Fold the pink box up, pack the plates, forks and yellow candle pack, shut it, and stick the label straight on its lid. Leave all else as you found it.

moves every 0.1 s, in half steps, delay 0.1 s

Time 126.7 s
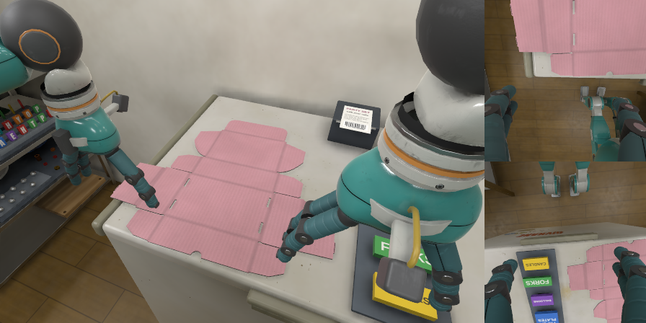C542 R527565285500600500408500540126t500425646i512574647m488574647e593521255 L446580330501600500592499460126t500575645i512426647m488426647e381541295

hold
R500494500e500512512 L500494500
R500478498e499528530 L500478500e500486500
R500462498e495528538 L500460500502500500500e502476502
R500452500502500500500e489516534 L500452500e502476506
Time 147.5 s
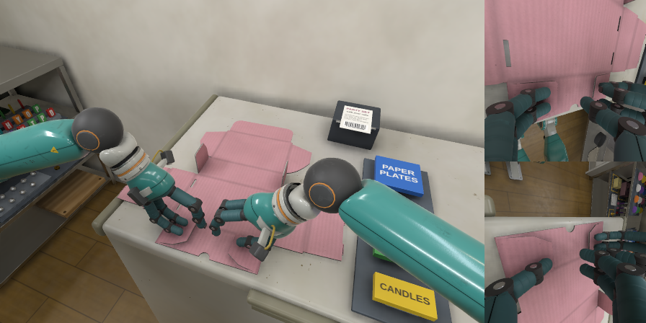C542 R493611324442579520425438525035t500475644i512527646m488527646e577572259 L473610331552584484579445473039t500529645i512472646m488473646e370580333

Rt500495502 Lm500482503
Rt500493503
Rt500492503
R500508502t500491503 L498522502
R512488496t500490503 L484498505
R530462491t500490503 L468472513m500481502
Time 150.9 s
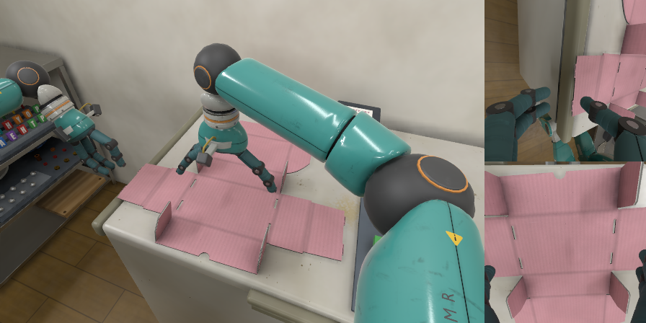C542 R489600350500600500405500532126t500402629i512599631m488599631e541551296 L421610374552584483579445473040t500529645i512472647m488472646e347571324

hold
R502504500t500508507i500491505m500491505
R506510498t500512510i500487508m500487508
R510514496t500512510i500487508m500487508
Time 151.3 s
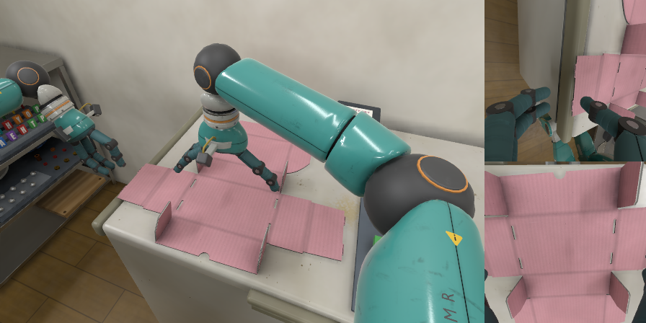C542 R490600349500600500405500532126t500402629i512597632m488597632e541552296 L421610374552584483579445473040t500529645i512472647m488472646e347571324

R510516496t500511509i500488508m500488508
R510516496t500511508i500487509m500487509
R510518498t500512508i500488508m500488508
R508520498t500512506i500488506m500488506
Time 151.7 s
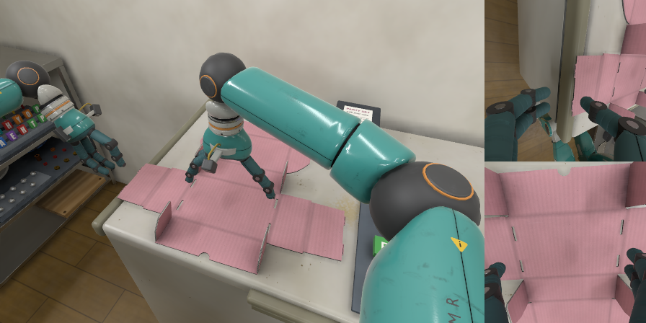C542 R492604349500600500405500532126t500416641i512582642m488582642e543554295 L421610374552584483579445473040t500529645i512472647m488472646e347571324

R504522498t500504501i500497501m500497501
R502524500t500513504i500490503m500490503
R502526500t500499500i500497501m500497501
R502528500t500499501
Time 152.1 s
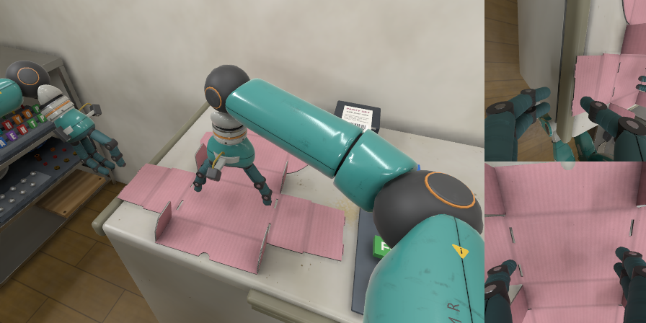C542 R493608348500600500405500532126t500426645i512574646m488574646e544556295 L421610374552584483579445473040t500529645i512472647m488472646e347571324

R500528500t500499500
R500526500t500502500
R500526500
R500526500
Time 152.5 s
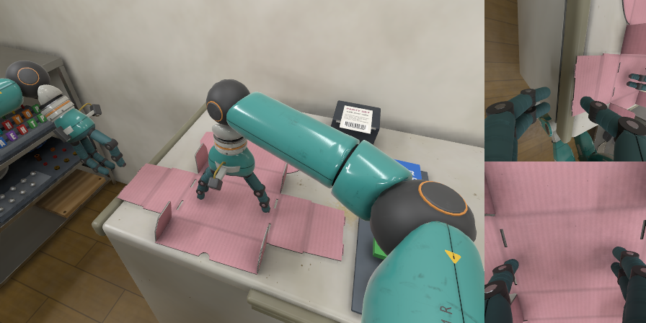C542 R493614348500600500405500532126t500427646i512572647m488572647e544559295 L421610374552584483579445473040t500529645i512472647m488472646e347571324

R500522500
R494518504 L500502500
R482518507e482502509 L502506502
R472518511e474498513 L502508504
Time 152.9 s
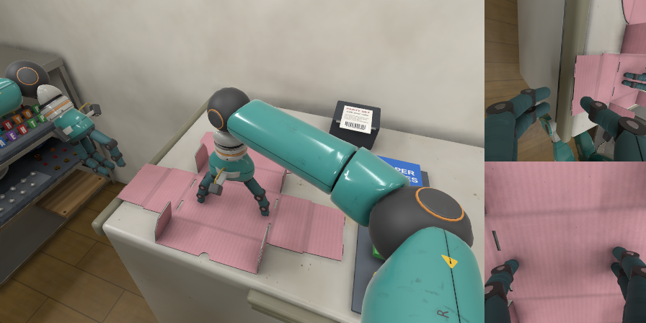C542 R492616349500600501405499532126t500426645i512571647m488571647e544561294 L421609373552584483579446473040t500529645i512472647m488472646e347571324

R468518513e467500515 L502508504
R466518513t500505502i500499500e463506515 L502508504
R466516513m500499500 L502508504
R472516509t500507503 L502506504
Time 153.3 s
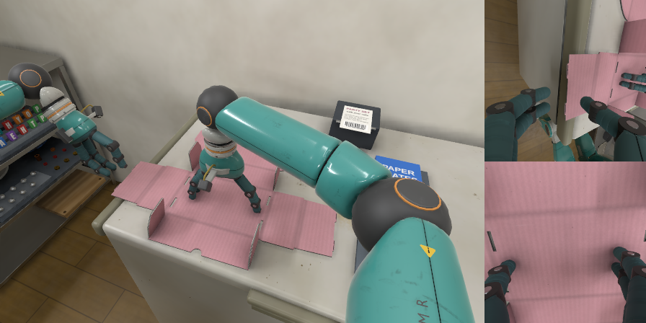C542 R487617351499600501405499532126t500423644i512572646m488572647e539560297 L422611374552584483579446473040t500529645i512472647m488472646e347572324

Rt500508503 L500504502
R494516500t500509503
Rt500510504
Rt500510504i500498501
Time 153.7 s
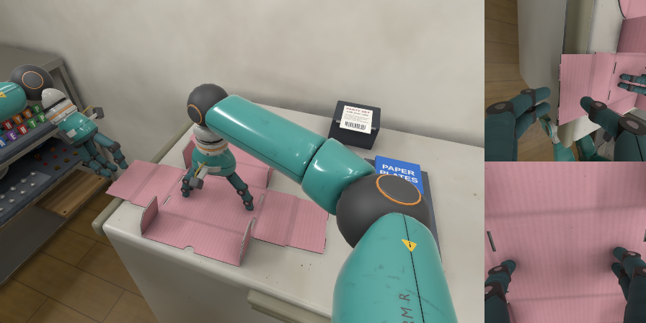C542 R484617352499600501405499532126t500424644i512572646m488572646e536560298 L422612374552584483579446473040t500529645i512472647m488472646e348572324

Rt500511504
Rt500511504
Rt500512504m500498501 L500502504
Ri500498502
Rt500512503
Rt500513503i500497501
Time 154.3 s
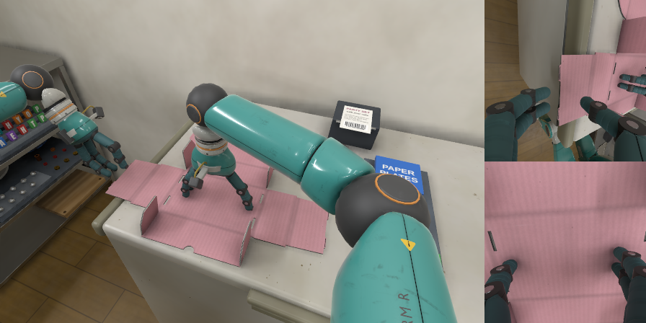C542 R484616352500600501405499532126t500426645i512572646m488572646e535560298 L422612374552584483579446473040t500529645i512472647m488472646e348572324

Ri500497501m500498501
L502502502
R502510498i500497501 L508506500
R508506496t500511503 L516510497
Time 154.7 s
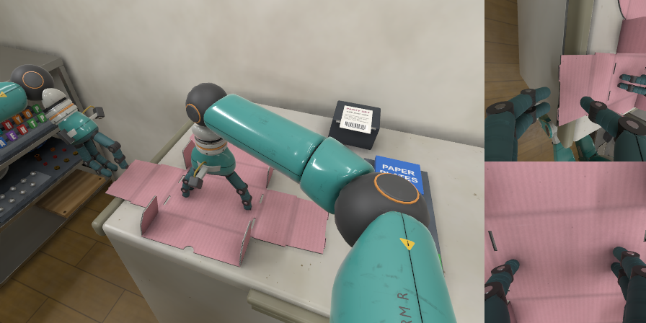C542 R484616352500600501405500532126t500428645i512572647m488571647e535559298 L422612374552584483580446473040t500529645i512472647m488472646e348572324

R508516498t500510503 L516510497
R504528498t500508503i500496501 L512506496
R502530500t500506502 L510504498
Rm500497501 L510504500
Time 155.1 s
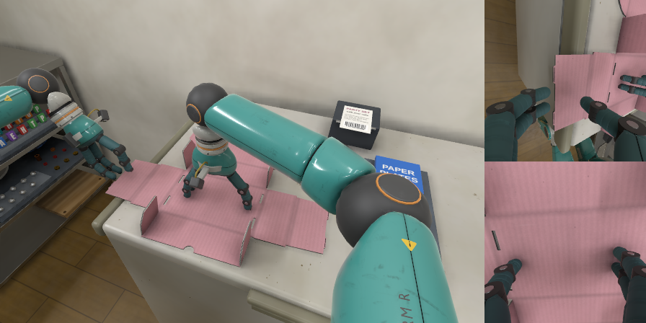C542 R484616352501600501405501532124t500431646i512572646m488572647e536559298 L425613373552584483579446473040t500529645i512472647m488472646e349573325

Rt500505502i500496502 L512502500
R504530498 L512500498
Rt500504502 L510492500
L508484500
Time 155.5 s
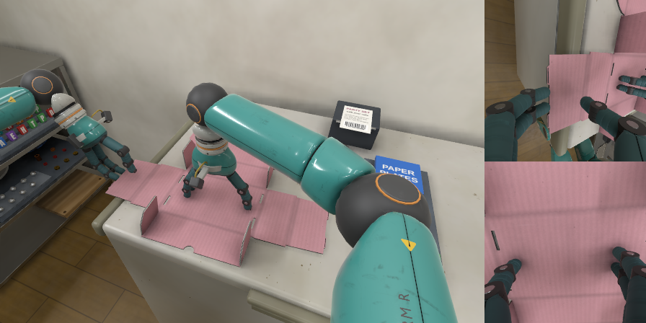C542 R484616352501600501405500532124t500430646i512571647m488571647e536559298 L427613373552584483580446473041t500529645i512471647m488472646e350574325

Rt500503502 L508476500
L510472498i500502499m500502500
Rt500503501 L516468497i500503499
Rt500502501 L522466497i500504499m500503500
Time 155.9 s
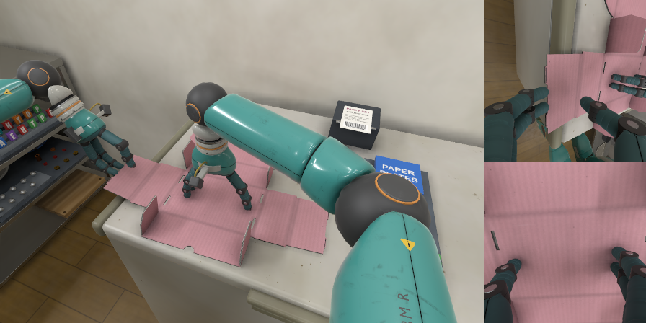C542 R484616352501600501405500532124t500430647i512571647m488571647e535559298 L428608372551584483580446473042t500529645i512470647m488470647e350572326

Rt500502500 L528464493m500504500
Rt500501500i500498501 L536468491i500506500m500505500
L542472488i500506499
Rt500501500m500499500 L544480488i500506499m500506499
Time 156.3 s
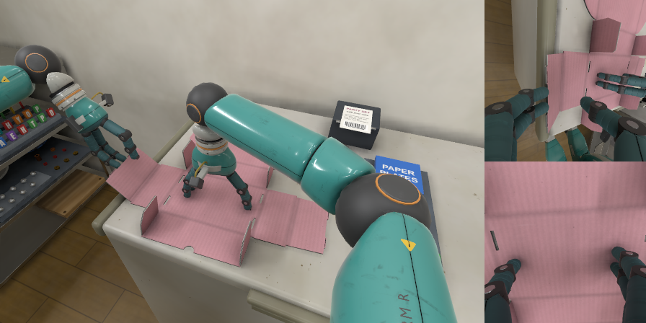C542 R484616352500600501405500532124t500430646i512571647m488571647e536560298 L433600371551584483580446473041t500529645i512471647m488471647e352569328

Rt500501500 L530492493
Rt500499500 Li500503500
Ri500498500m500499500 Lm500501500
Li500500501m500500501
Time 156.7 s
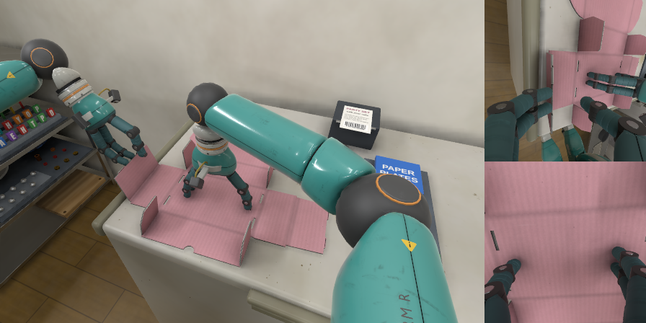C542 R484616352500600501405500532124t500429646i512570647m488571647e536560298 L438598369551584483580446473037t500529645i512476646m488475646e355569330

Rt500499500m500500501 L506500500498500498500t500497500
Ri500499501 L520482497496500490500t500495499i500503500m500503500
Rt500499500 L536464491495500484500
Ri500499501 L546458488494500488500t500496499i500504499m500505499
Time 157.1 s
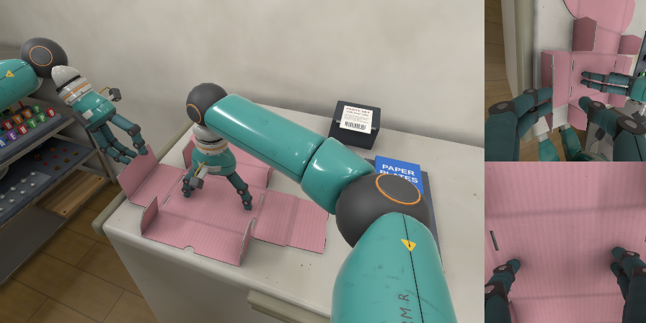C542 R484616352500600501405500532125t500429646i512571647m488571647e536560298 L441594368557580481576440474032t500525644i512477646m488476646e356569330

Rt500498500 L555460486t500502501i500499500m500499500
Rt500498499 L561470484t500499501i500501500m500502500
Ri500500501m500500499 L563480482t500497500i500503500m500503500
Rt500498499 L565490482m500504499
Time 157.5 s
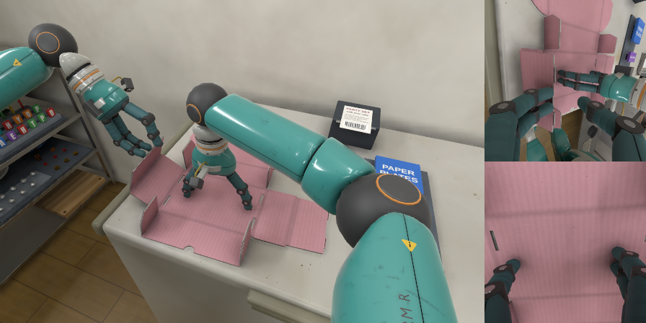C542 R484616352500600501405500532125t500429646i512571647m488571647e536560298 L454586364558579480575439475029t500524645i512477646m488477646e363568334

Rt500497499 L561496482t500495499i500505499m500505499
Ri500499500m500501500 L540500489t500501501i500499501m500499501
Ri500500499 Li500497501
Lm500497501
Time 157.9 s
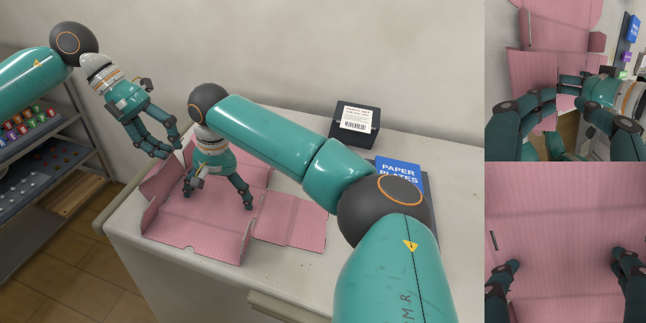C542 R484616352500600501405500532126t500428645i512571647m488572646e536560298 L462586361558579480575439475026t500522645i512479646m488480646e369568336

Li500497501m500497500
Rt500498500
Ri500500501 L500500502502500500500t500499500i500499501m500499500
R506526498m500499500 L494480498510500508500i500500501m500501500
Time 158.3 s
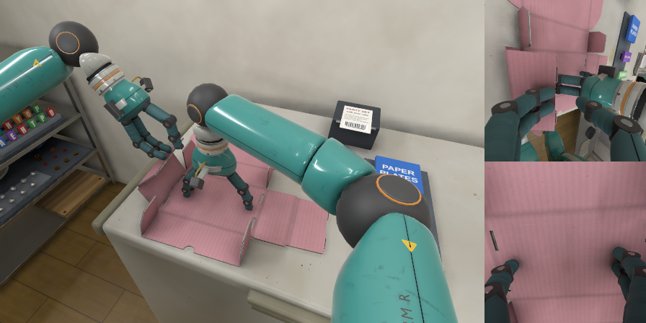C542 R484616352500600501405500532126t500427645i512571646m488572646e536560298 L462585361558579480575439475028t500523646i512478646m488477646e369568336

L486460489519498517500t500501500i500499500m500501500
Rt500499500 L481466475525498521500
L475486461525498521500
R504526498 L470510449523496523500m500499500
